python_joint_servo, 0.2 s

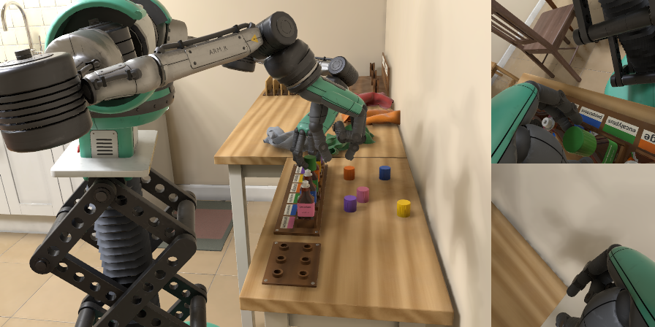R joints 105 100 -93 136 70 -65 40, 404 -329 253, 0 1 -100, 100 0 0, 11, tips 15 29 124, 15 65 126, 6 44 74, -10 40 66, -21 39 60. L joints 77 23 -82 76 110 -89 -93, 433 20 113, 0 1 -100, 82 58 0, 38, tips 15 -20 125, 24 -73 125, 6 -73 125, -10 -40 66, -21 -39 59. Torso joints 263. Camera 199 -1050 524, 7 93 -35, 99 -10 -7
right.servo_j([1.826, 1.750, -1.619, 2.377, 1.226, -1.142, 0.706])
right.gripper.move(0.011)
right.move_thumb(0.015, 0.029, 0.124)
right.move_index(0.015, 0.065, 0.126)
right.move_middle(0.006, 0.044, 0.074)
right.move_ring(-0.010, 0.040, 0.066)
right.move_little(-0.021, 0.039, 0.060)
left.servo_j([1.346, 0.401, -1.424, 1.333, 1.915, -1.556, -1.631])
left.gripper.move(0.038)
left.move_thumb(0.015, -0.020, 0.125)
left.move_index(0.024, -0.073, 0.125)
left.move_middle(0.006, -0.073, 0.125)
left.move_ring(-0.010, -0.040, 0.066)
left.move_little(-0.021, -0.039, 0.059)
torso.move(0.263)

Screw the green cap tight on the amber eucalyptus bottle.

right.servo_j([1.826, 1.750, -1.619, 2.379, 1.225, -1.143, 0.708])
right.gripper.move(0.010)
right.move_index(0.015, 0.065, 0.125)
left.servo_j([1.302, 0.547, -1.389, 1.515, 1.871, -1.328, -1.283])
left.move_ring(-0.010, -0.040, 0.065)
left.move_little(-0.022, -0.039, 0.058)
